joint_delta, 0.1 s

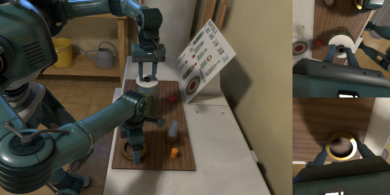R joints 81 44 -98 102 -100 78 -135, 448 -187 25, 0 0 -100, 26 -96 0, 89. L joints 96 12 -87 80 -85 96 -15, 483 4 200, 0 1 -100, -99 -12 0, 35. Torso joints 417. Base. Camera 483 -623 608, 0 78 -63, 100 3 4

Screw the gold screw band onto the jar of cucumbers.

R502501501501502502500491 L502500501499501502500500 B500500500
